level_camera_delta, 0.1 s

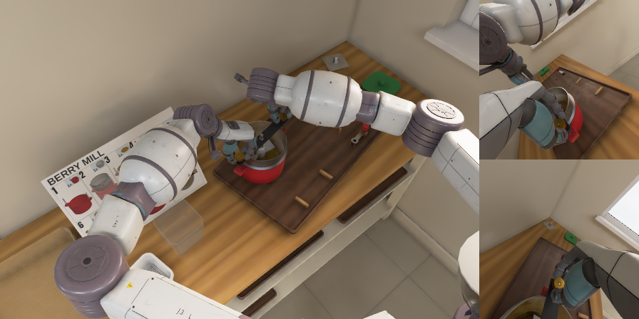R 118 965 844, 0 100 0, 75 0 66, 22, tips 21 36 153, 34 77 155, 9 80 155. L -21 965 683, 0 100 1, -85 1 -53, 22, tips 22 -36 154, 33 -77 155, 9 -80 155. Base. Camera 1146, -2 82 57, 100 2 0

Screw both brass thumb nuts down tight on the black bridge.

R500499501500515499485t500506498i499497499m500496499 L500501501499517500485t498495499i500503499m500502499 B500500500
